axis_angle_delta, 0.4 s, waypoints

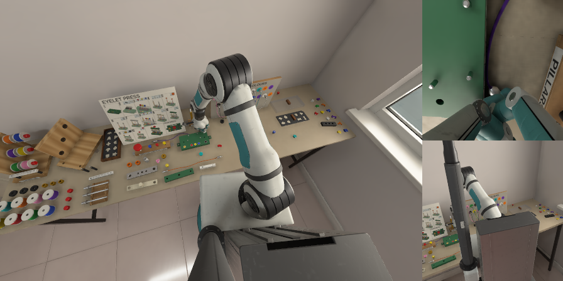R 542 207 16, -1 0 -100, 77 -64 0, 27, tips 0 31 88, -17 8 106, 11 13 147, -11 13 147, 6 2 127. Base. Camera 8 183 837, 48 -4 -88, -8 -100 0

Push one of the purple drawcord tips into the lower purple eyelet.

position: 0.5 -4.0 1.5; rotation: -0.05 0.04 -1.00 0.5; gripper: 1.3; thumb: 0.0 -0.3 1.3; index: -0.3 -0.2 -1.2; middle: -1.5 -0.1 -0.6; ring: 1.5 -0.1 -0.6; little: 1.2 0.3 -1.6
base: 0.0 0.0 0.0
